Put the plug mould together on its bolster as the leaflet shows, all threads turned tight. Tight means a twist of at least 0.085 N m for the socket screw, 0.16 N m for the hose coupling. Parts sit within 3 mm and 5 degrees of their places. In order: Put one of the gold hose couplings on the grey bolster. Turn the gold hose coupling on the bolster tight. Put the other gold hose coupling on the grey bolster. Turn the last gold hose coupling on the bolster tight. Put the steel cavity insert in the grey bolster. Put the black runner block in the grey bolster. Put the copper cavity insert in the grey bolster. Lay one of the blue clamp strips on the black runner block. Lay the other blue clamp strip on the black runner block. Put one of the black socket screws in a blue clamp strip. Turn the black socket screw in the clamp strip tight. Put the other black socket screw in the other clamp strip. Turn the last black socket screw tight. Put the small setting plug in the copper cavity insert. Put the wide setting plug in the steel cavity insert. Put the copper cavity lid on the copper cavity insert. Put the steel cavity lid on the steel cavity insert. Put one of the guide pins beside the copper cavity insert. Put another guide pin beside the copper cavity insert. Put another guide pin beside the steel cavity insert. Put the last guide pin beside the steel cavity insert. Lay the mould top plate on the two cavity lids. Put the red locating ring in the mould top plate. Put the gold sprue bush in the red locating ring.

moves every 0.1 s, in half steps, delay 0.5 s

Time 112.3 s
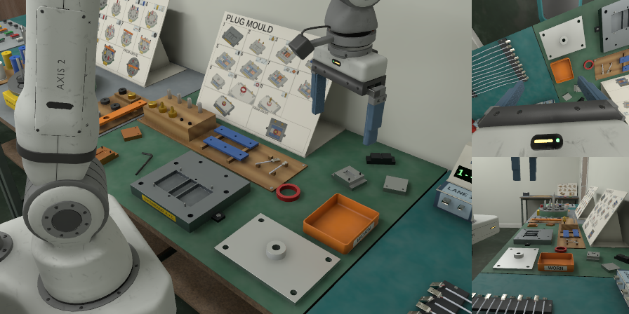C535 R541605419500600501447500585110e457515395

hold
R500504500
R500514500e500514500
R500530500e500532500
R500544500e500544500
R500552500e502546501
R500554500e503546500
R500548500e500544500
R500542500e500542500
R500540500e500542500
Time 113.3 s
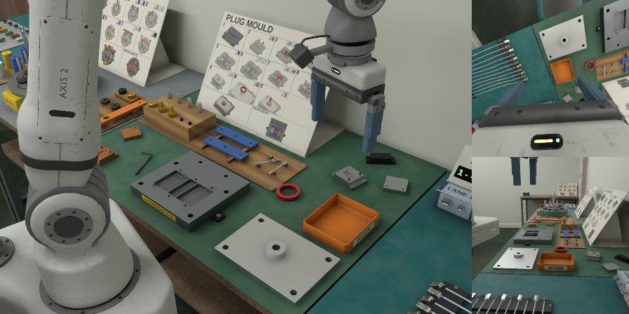C535 R541610419500600501447499585110e457518395

R500540500e498542499
R500542500e498542499
R500540500e498542499
R500542500e500542500
R500540500e498542499
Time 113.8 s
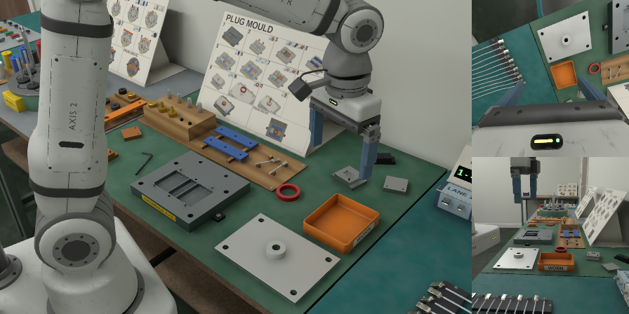C535 R541623419500600501447499585110e457530395

R500532500e496542499
R500516500e496530499
hold
hold
hold
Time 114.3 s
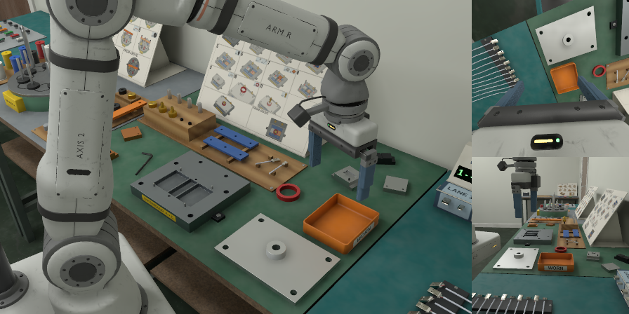C535 R541634419500600501447499585110e457541395

hold
R499500502500500500460
R490500513500496500460
R479500530500492500460
R463500557500486500460
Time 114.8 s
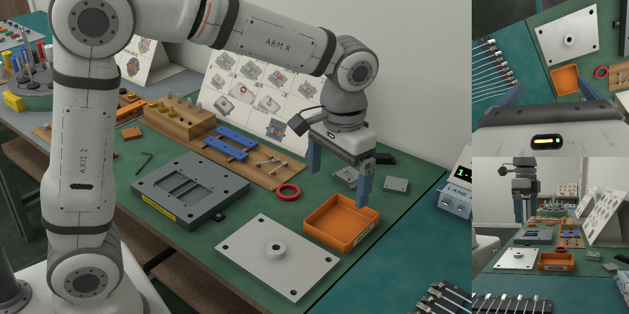C535 R541637419500600501447499585110e457547395

R450500577500478500460
R439500594500472500460
R433500602500468500462
R432500607500464500500
R432500607502462501500
R432502607502460501500
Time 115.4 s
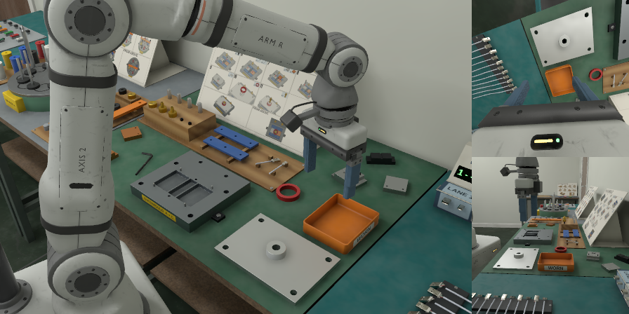C535 R537637425500600501442500582084e454546396

R429502607502458501500
R431500608502456501500
R431498608502456501500
R431500608502456501500
R431502608500454500500
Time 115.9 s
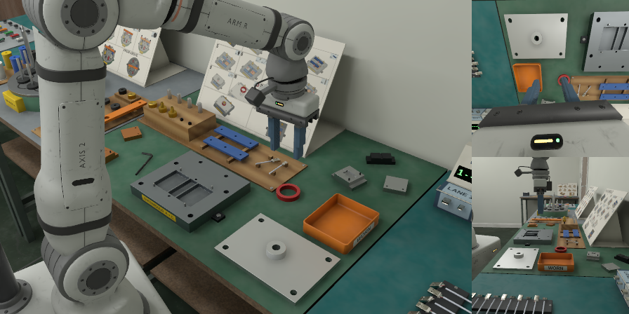C535 R520637451500600500421500561039e449546400

R431500608500454500500
R431500608502454501500
R431500608502454501500
R432502607502454501500
R431506608502456501500
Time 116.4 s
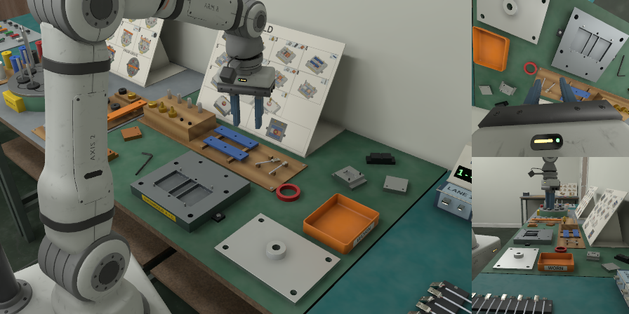C535 R501637479500600500404500527037e449547408

R432508607502456501500
R432512607500458500500
R432518607500460500500
R433528605502460501500
R436536602502462501500
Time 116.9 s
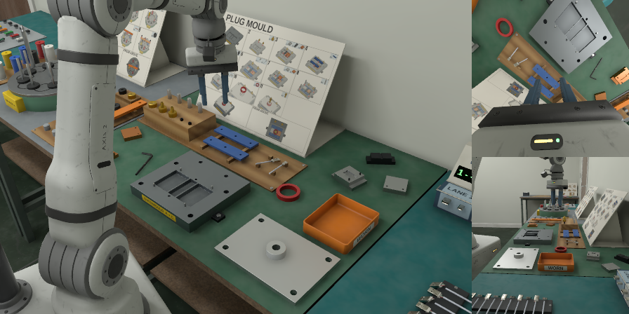C535 R482637506500600500401500486037e449551424

R440550593502466501500
R447564581500470500500
R463570557503476500500
R479568534503480500500
R492552514502488501500
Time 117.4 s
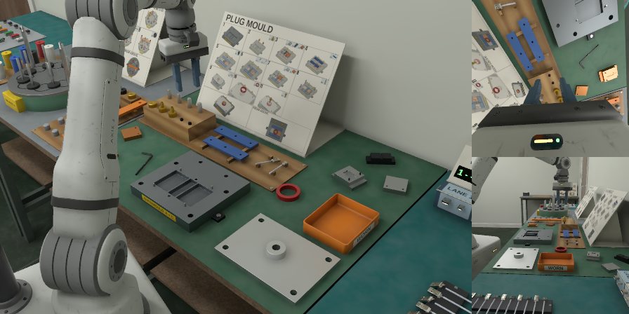C535 R464641533500600500413500450037e447562445

R498536506500494500500
R500518500
hold
hold
hold
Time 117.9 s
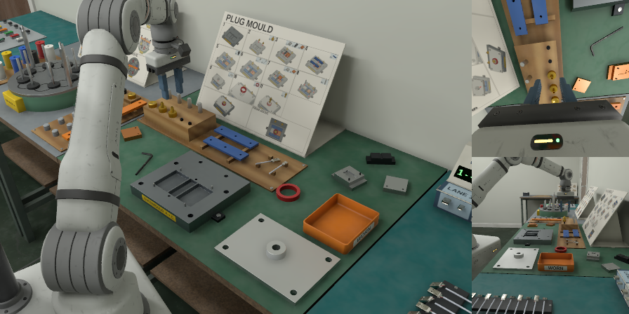C535 R452658552500600500430500429037e443576462

R497512500
R493524499502502501500
R493534499
R496536499499502502500
R497532500
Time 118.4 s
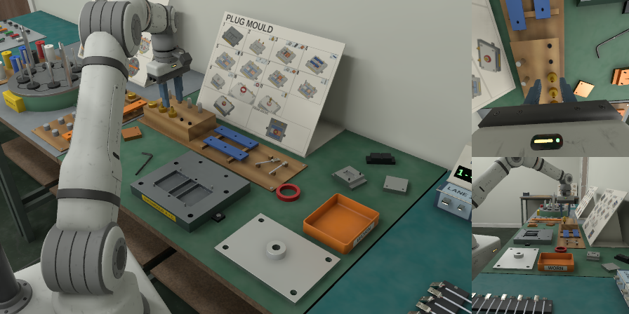C535 R452661552500600500431500428037e443577463

R500524500
R498512499
hold
hold
hold
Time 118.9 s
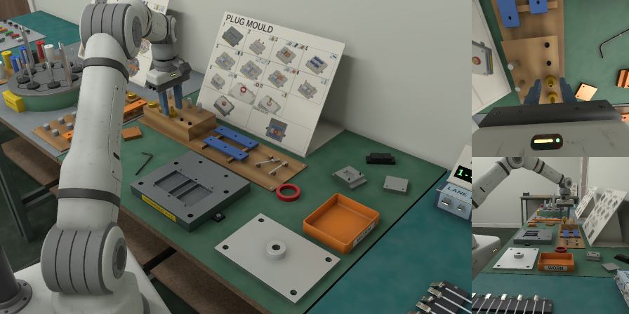C535 R451669552499600500430500429037e443578464

R500498500500500500463
hold
hold
hold
hold
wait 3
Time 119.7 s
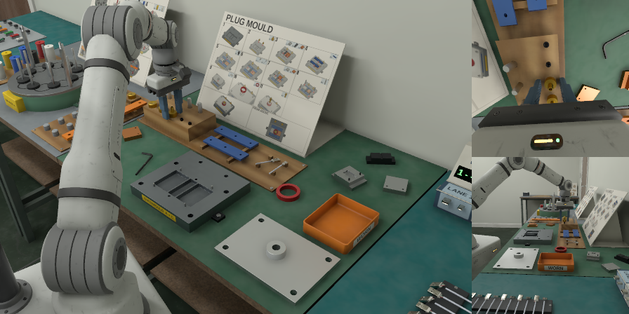C535 R451671552499600500430500429037e443579465

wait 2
R501498498
R501486498
R504470495500496500500
R518464471501482498500
R535468439500464500500
R549480411500448500500
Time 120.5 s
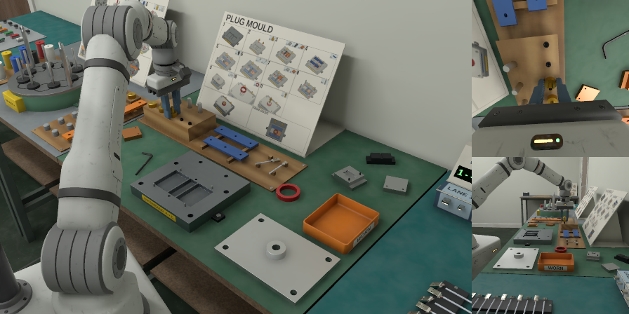C535 R451671552499600500430500429023e443579465

R558492400500438500500
R560498394498430499500
R561498393498424499500
R560498394498420499500
R560498394500420500500
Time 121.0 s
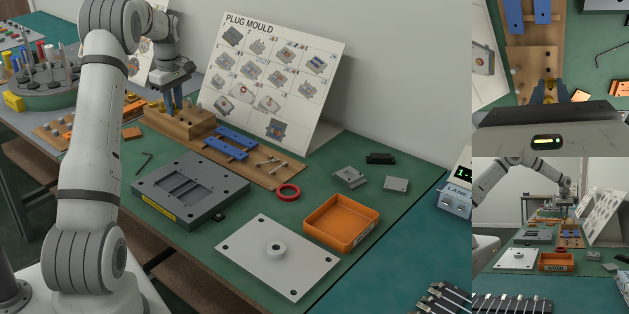C535 R454665546500600501439500420023e444573459

R560500394500420500500
R560500394498422499500
R559504399498428499500
R554510405497436500500
R545522423500450500500
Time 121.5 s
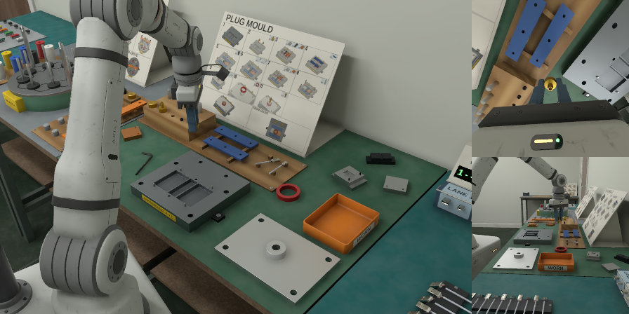C535 R470664519500600501498501400023e449560441

R532530443500464500500
R516532470498478499500
R507528488498488499500
R501516498
hold
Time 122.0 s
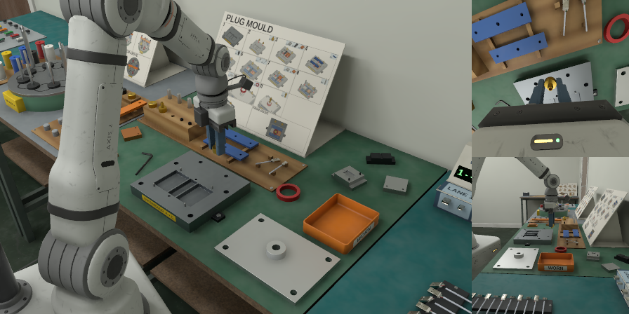C535 R486665492500600501560501420023e453552424

hold
hold
hold
R496506499
R491512498500502500500
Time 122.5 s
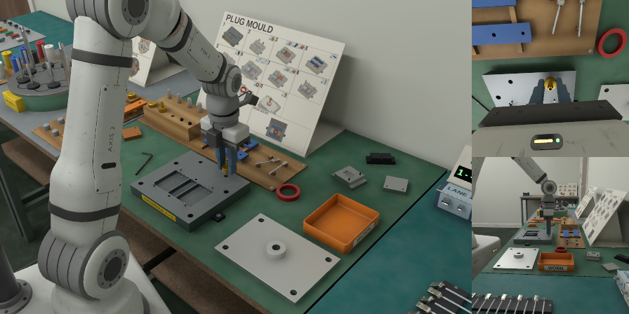C535 R490672485500600501574500433023e455553424

R494514498
R498512499
R500508500
hold
hold
R498504499500544500500
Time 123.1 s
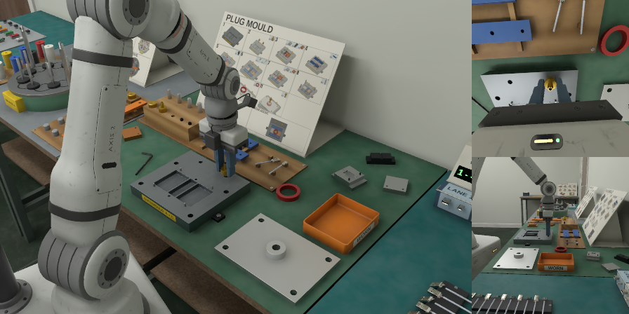C535 R489674484500600501573500432023e455553424

R497504500500586500500
R497504500500606500500
R499504502499608502500
R499504502500610503500
R499504502502610501500
R499504502500610500500
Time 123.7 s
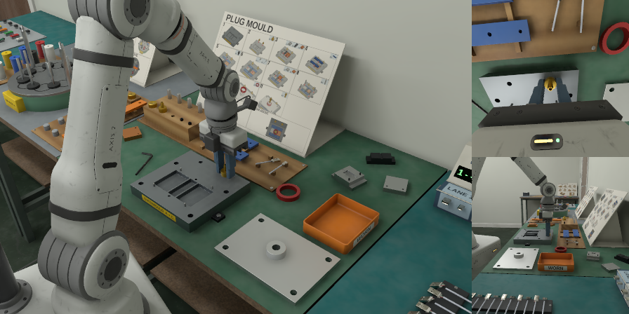C535 R489675484500600501566500425023e456553425

R499504502500610500500
R499504502500610500500
R500504503500610500500
R500504503500610500500
R500504503500610500500
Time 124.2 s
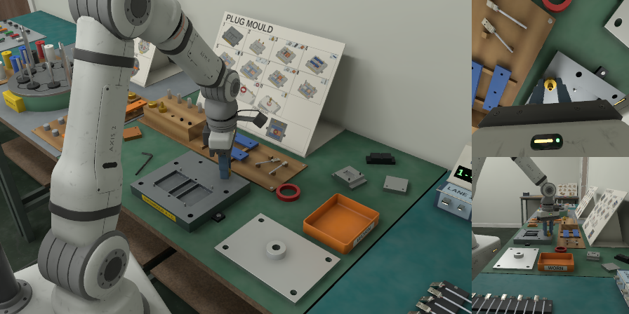C535 R489675485500600501476501403023e456553425

R500504503500610500500
R500504503500610500500
R500504503501610498500
R502504501501610498500
R502504501503610500500
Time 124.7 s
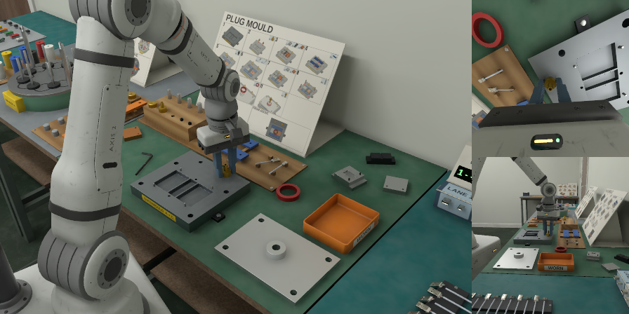C535 R489675485500600500406500465023e456553425

R502504501502610501500
R502504501500610500500
R502504501500610500500
R502504501501608498500
R502504501501608498500
